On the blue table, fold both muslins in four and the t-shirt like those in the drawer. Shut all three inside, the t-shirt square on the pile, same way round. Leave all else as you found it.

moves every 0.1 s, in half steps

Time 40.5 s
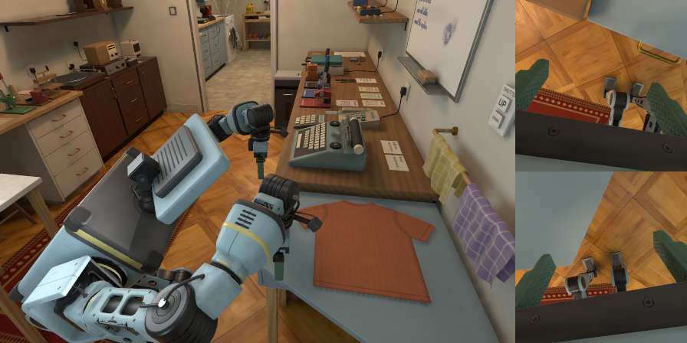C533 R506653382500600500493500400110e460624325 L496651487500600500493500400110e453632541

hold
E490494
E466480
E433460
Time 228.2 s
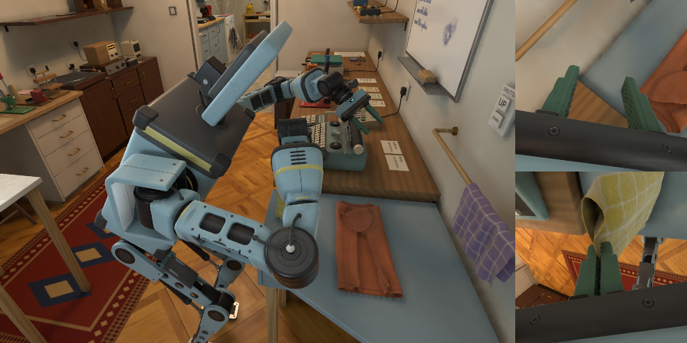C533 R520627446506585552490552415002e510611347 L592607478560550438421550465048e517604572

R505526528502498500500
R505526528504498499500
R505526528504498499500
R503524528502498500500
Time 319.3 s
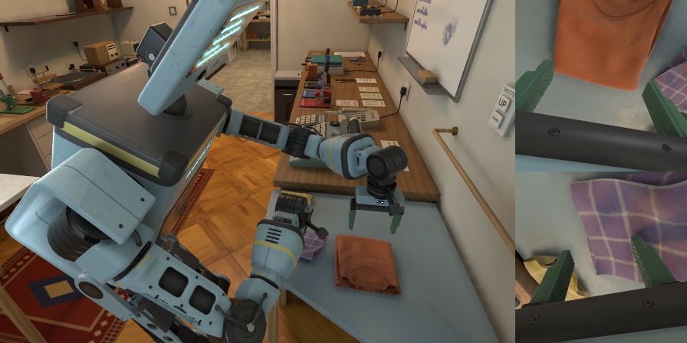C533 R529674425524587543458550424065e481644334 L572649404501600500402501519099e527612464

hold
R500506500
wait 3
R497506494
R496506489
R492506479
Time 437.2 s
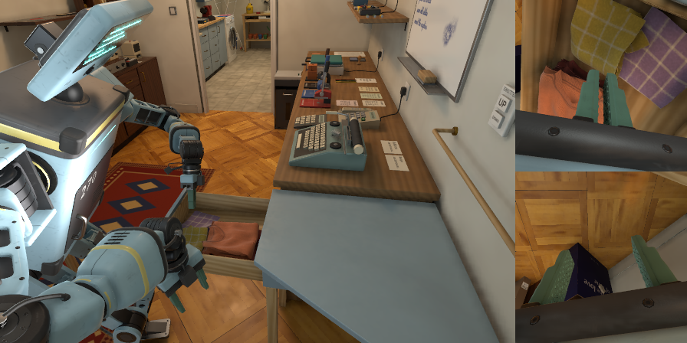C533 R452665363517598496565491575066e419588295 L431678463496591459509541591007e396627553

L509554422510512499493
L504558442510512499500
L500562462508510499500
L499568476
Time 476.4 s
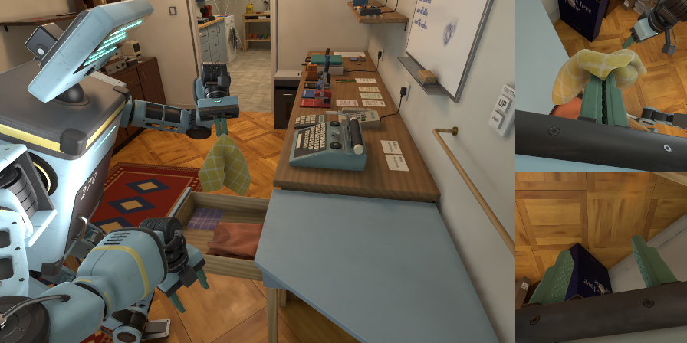C533 R452665363517598497565491575066e419588295 L471594433514567427402500481002e437615516

hold
hold
hold
hold
hold
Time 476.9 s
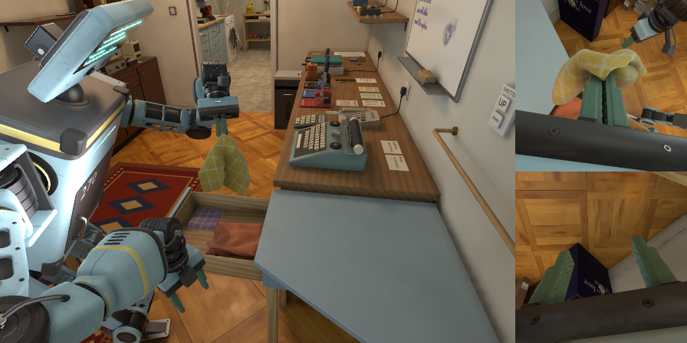C533 R452665363517598497565491575066e419588295 L471594433514567427402500481002e437615516

R502500500502504498500 L502500500
R506498500504510496500 L504500500500498500500
R508496500506518494500
R510496503506522492500 L504500498500498500500
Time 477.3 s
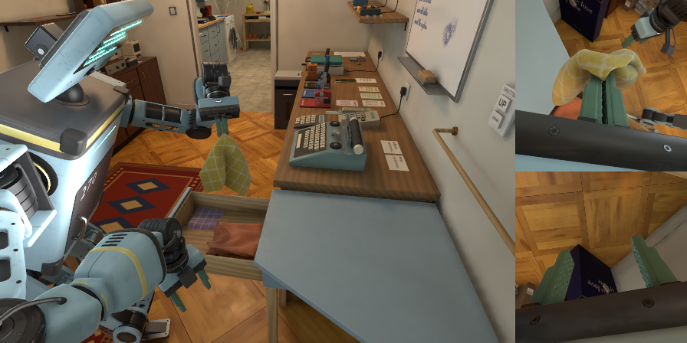C533 R454664363520598498572486568066e418588294 L472594433514567427402500480002e437615516

R512496503509526491500 L506500498500496498500
R512496503509528491500 L508500500
R512496505509528491500 L508500500500498500500
R512494507509528491500 L506500500500496500500
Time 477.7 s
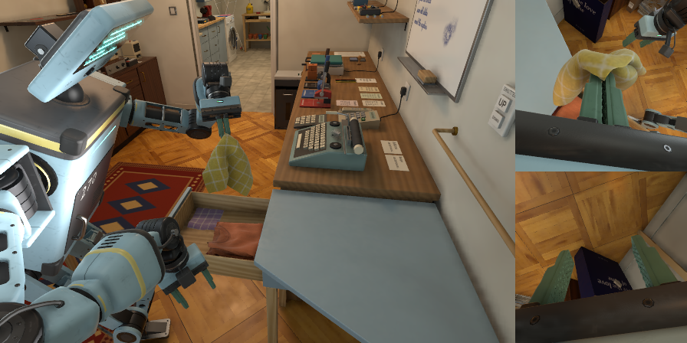C533 R457663364527596499583477550066e417590294 L473594433516567428402500478002e437615516

R514494507509528491500 L506500498
R514494507509528491500 L506500498500498500500
R512494507509528491500 L508500499500498500500
R514494507511526491500 L508500500500496500500
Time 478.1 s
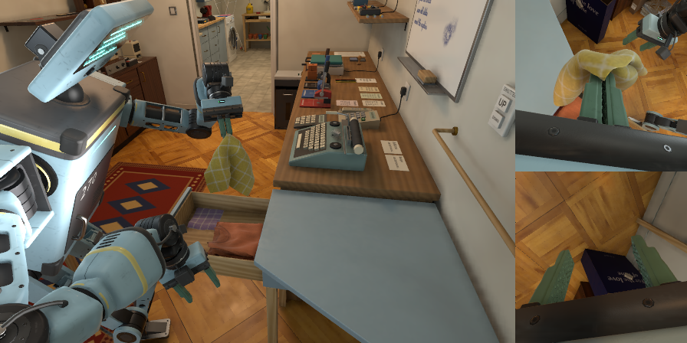C533 R459662365534594499590468529066e418591294 L475594432518567428403500476002e438615515

R513494509511526491500 L506500500
R511492509509528491494 L506500498500496500500
R513492509509528491500 L506500498
R513492511509528491500e515502511 L506500500500498500500
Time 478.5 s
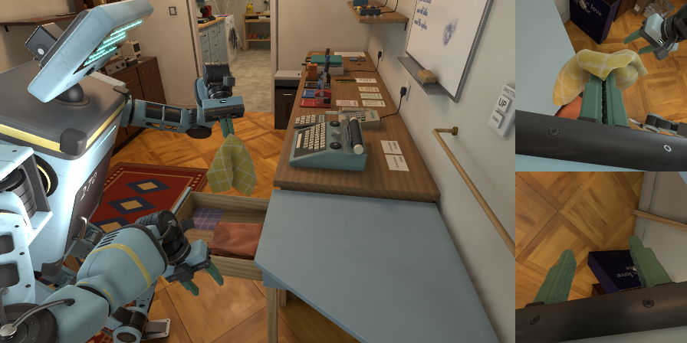C533 R462660367541591498591459507060e420593296 L476594432519567428403500474002e438615515

R511494511509528491500e517502513 L506500500500496500500
R511492511509528491500 L506500498
R511492511509528491500 L504500498500498500500
R511492511509526491500 L506500498500498500500
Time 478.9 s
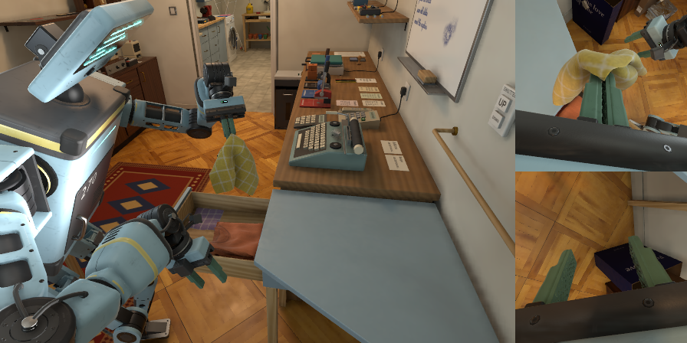C533 R465659370547588494587453485060e423594299 L477594432521567429404500472002e438614515

R513492511509526491500 L506500500500496500500
R513492511509528491500 L506500500
R511492511509528491500 L506500500500496500500
R511490511509528491500 L506500498
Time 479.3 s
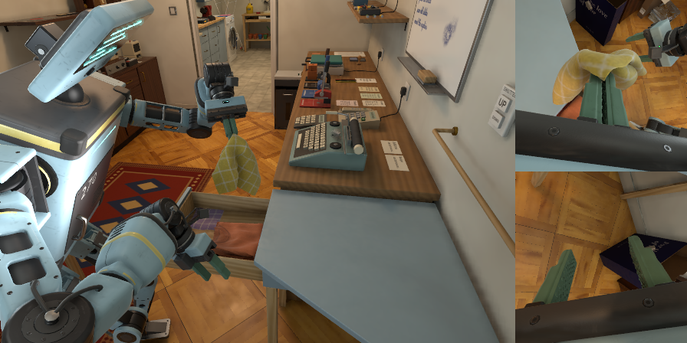C533 R468657372551585489578449464060e427597302 L479594432523567429405500469002e438614515

R511492511509528491500 L504498498500498500500
R511492513509528489500 L506500500500498500500
R511492513513524489500e513506515 L506500500500496500500
R511490515517518489500 L506500500
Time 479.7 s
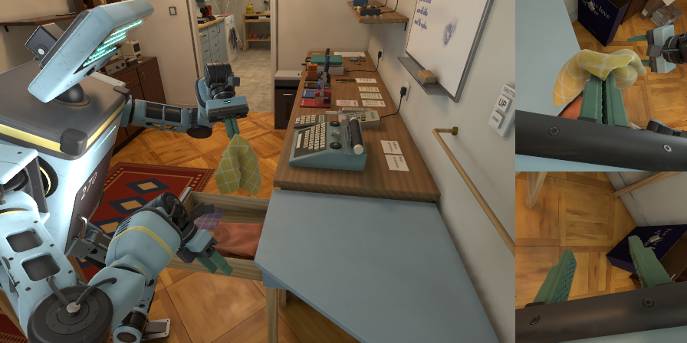C533 R470655375556582486564447445060e431599306 L480594432524567430405500467002e438614514

R511490517521514487500 L504500498
R513490521523510485494 L504500498500498500500
R513488521525508484500 L504500500
R513488523525508484500 L504500500500498500500
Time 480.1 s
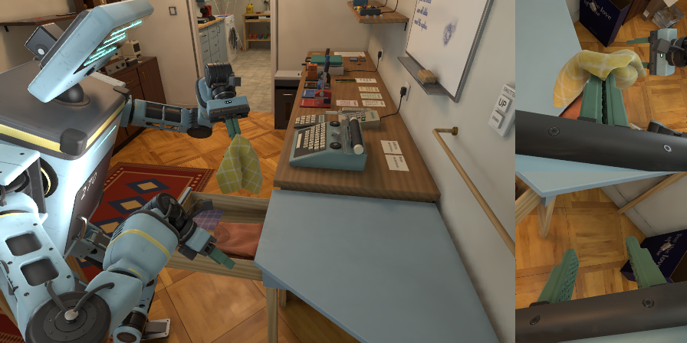C533 R473652379565576495553451431054e429601306 L481594432525567430406500466002e439614514

R512486525525510484500 L506500500
R512486527525508484500 L506500500500498500500
R512486527525508484500 L506500500500496500500
R512486527525510484500
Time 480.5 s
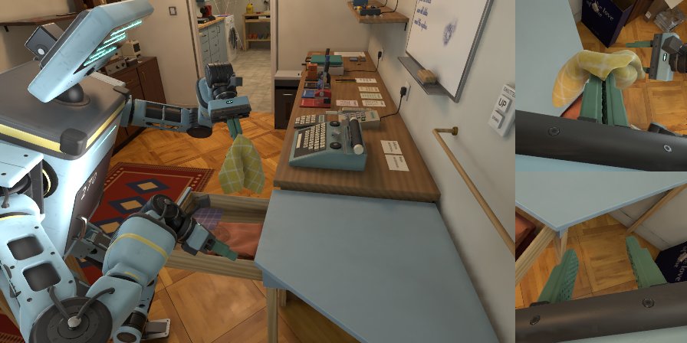C533 R476649385574567504542459419054e428605306 L482594432526567431406500465002e439613514

R512484527525510484500e503512508 L504500500
R512486527525508486500 L506500500500498500500
R512484529525508486500 L506500498
R512484531525508484500 L504500498500498500500
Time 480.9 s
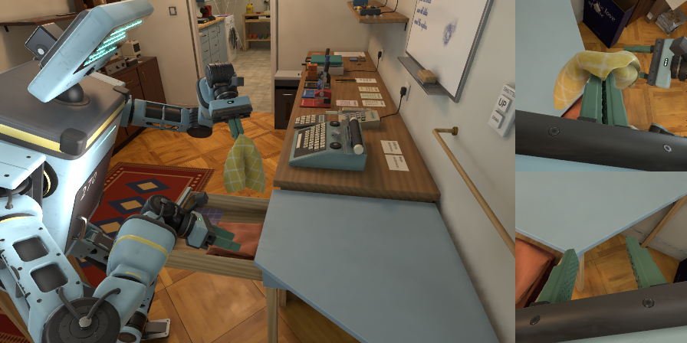C533 R479646391582557511531472409054e429609308 L483594431527567431407500464002e439613513

R512484531525508484500 L504500500
R512482531525510484500 L504500500498498500500
R512482529523510483500 L504500500
R512484531523508483500 L504500500500498500500
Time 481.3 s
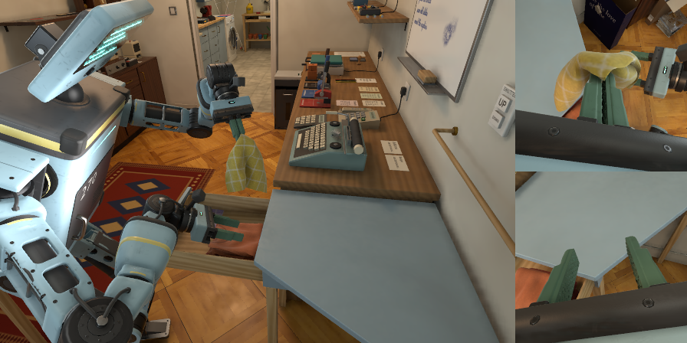C533 R482642398589543514522486403054e430615313 L484594432528567431407499462002e439613513

R510484531523508485500e508522525
R508484527521508487496e508518525 L502500498500498498500
R507488520517506489500e505518520 L504500500
R505490514513504491500 L502500500500498500500
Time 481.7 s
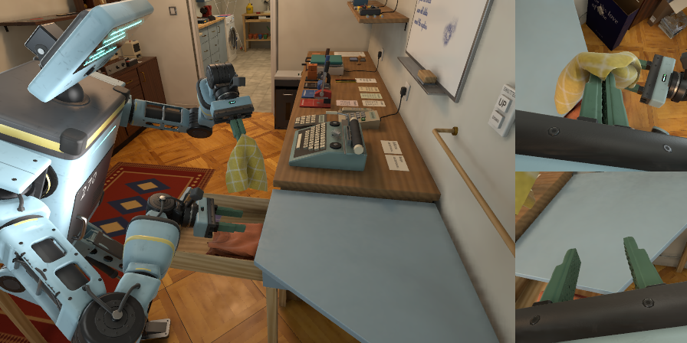C533 R484639404593532514516498401050e432620318 L485594431529567431408500461002e439613513

R503494508
hold
R500502500500500500500
hold
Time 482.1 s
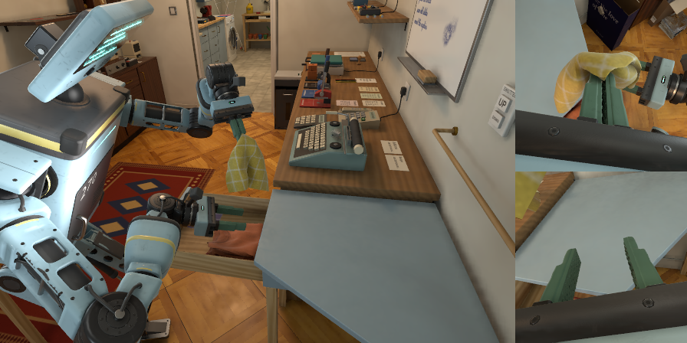C533 R484639404594531514515500401050e432621319 L485594431529567431408500461002e439613513

hold
hold
hold
R496498494502494500500
R495498488504488500500
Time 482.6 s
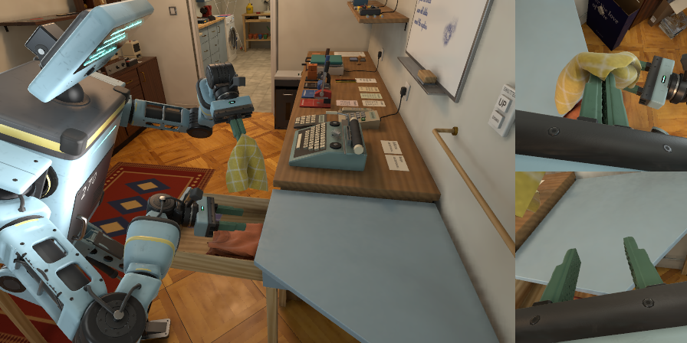C533 R484639404594531516517500401050e431620318 L485594431529567431408500461002e439613513

R491498479506482500500
R488494475508476502500
R486492473508472502500
R486488475508470500500
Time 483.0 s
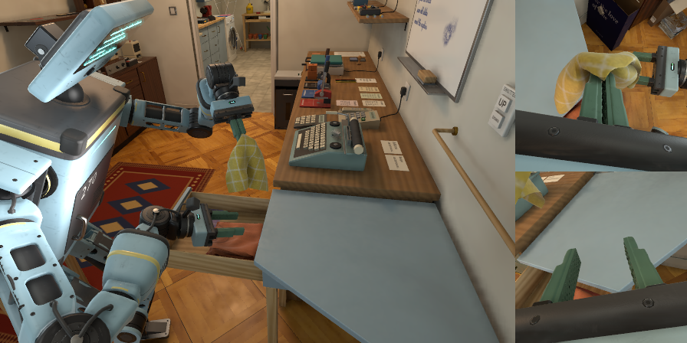C533 R481637399589531533533506406050e422614304 L485594431529567431408500461002e439613513

R487486481510470501500
R487484487510470503500
R486484493510470503500e462458462
R488482499510470503500
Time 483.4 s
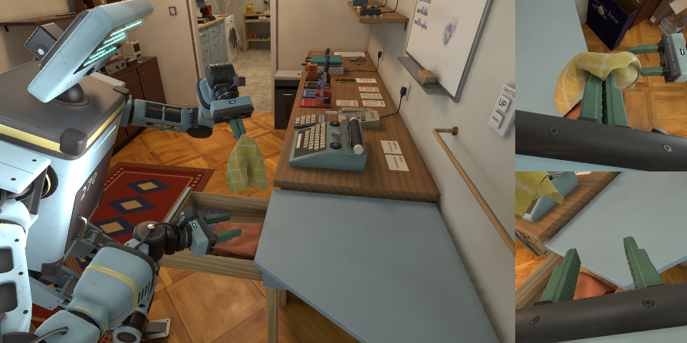C533 R478634396579528555553513416050e412605293 L485594431529567431408500461002e439613513

R488482503512472505500
R488478507512472507500
R488474507512472507500
R488468505512472507500
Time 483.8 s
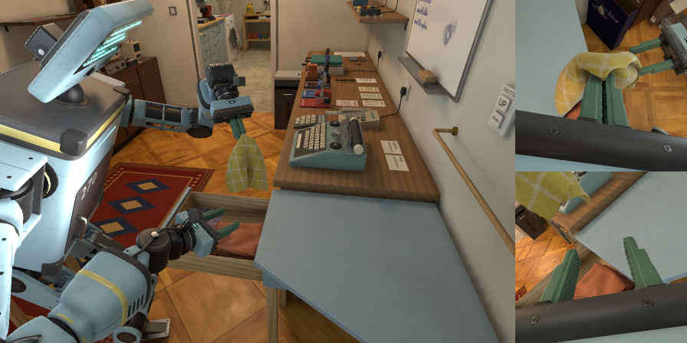C533 R476629397564525573569522431050e407599289 L485594431529567431408500461002e439613513

R488464505513472509500
R488464505513472509500
R488464505512474507500
R490464503510476505500
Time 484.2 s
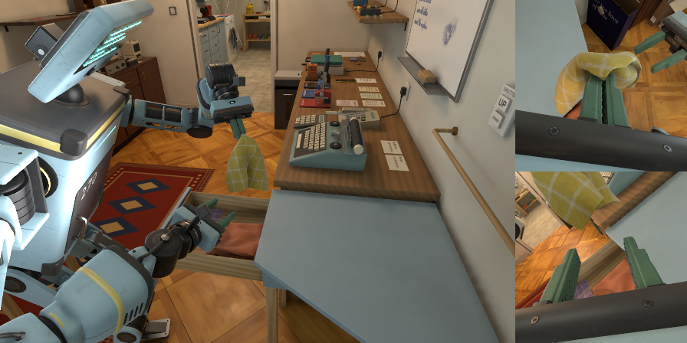C533 R473621398546521586580533450050e406592288 L485594431529567431408500461002e439613513

R492470501508480504500
R494478502506486504500
R496488502
R500496502502498500500
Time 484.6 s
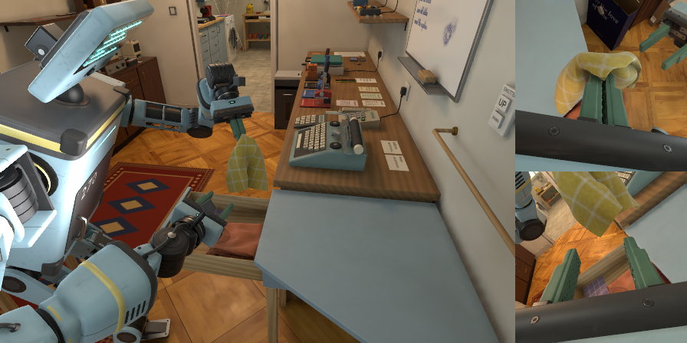C533 R472616398536518592584537460050e407587288 L485594431529567431408500461002e439613513

hold
R500502500
hold
hold
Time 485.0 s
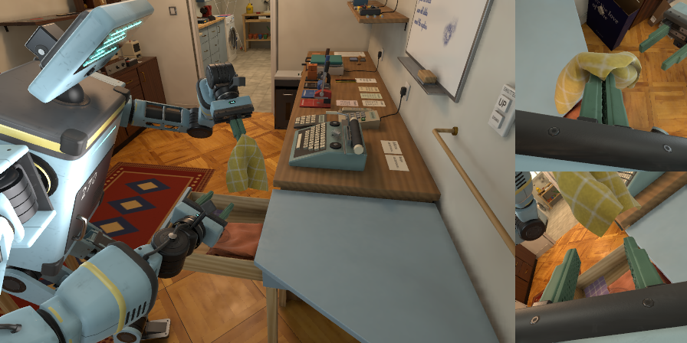C533 R472616398536517592584537461050e407588288 L485594431529567431408500461002e439613513

R500500500500498500500 L502500498500504500500
R498500502502498498500 L502500496500508500500
R498500504504496498500 L502500494500514500500
R498502502506494498500 L500500492500516500500
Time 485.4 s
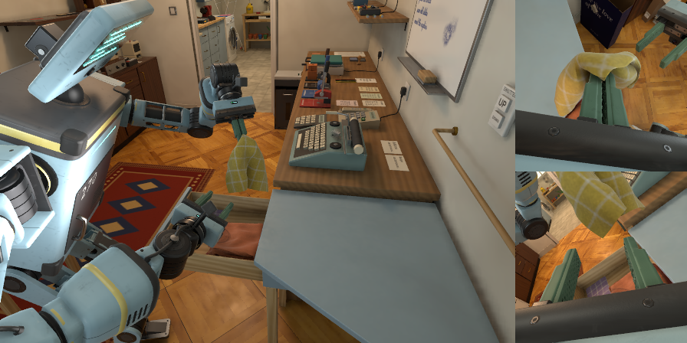C533 R471616399533515593585537463050e407589288 L485594430523567429405500468002e440613512

R498500504506494496500 L503500490500518500500
R496500504506494494500 L503500488500520500500
R496500504506494496500 L503498490500522500500
R496502504506494496500 L503500490500522500500
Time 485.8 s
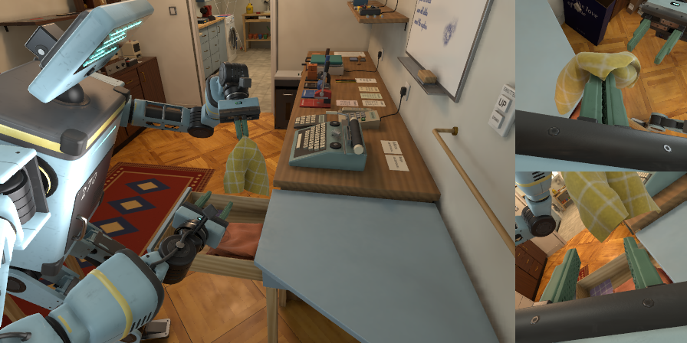C533 R470616400529509595588536469050e408592288 L486594428512567427401500484002e441611509

R496502506506492496500 L503500490500522500500
R496502504508492497500 L503500490500520500500
R496500504508494497500 L503500490500520500500
R496500504506494496500 L503500490500522500500
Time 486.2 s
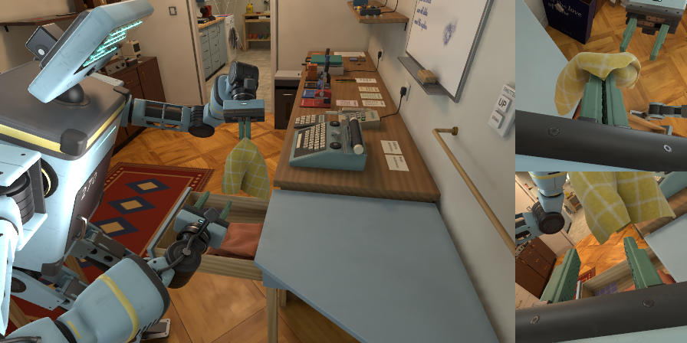C533 R469616401524503597591535476050e409595289 L486594426500567426400500500002e443609506

R496502504506494496500 L502500492500522500500
R496502504506494496500 L502500492500520500500
R496500504506494496500 L502500492500520500500
R496500504506492496500 L503500490500522500500
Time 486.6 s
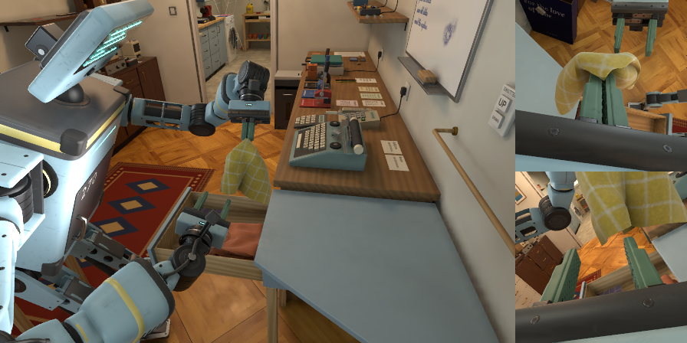C533 R468616402519498598593533482050e410597290 L487594424487567427401500517002e445605501

R496502504506492496500 L503500490500522500500
R496502504506494496500 L502502492500520500500
R496502504508494497500 L502500492500520500500
R496500504508494497500 L502500492500520498500
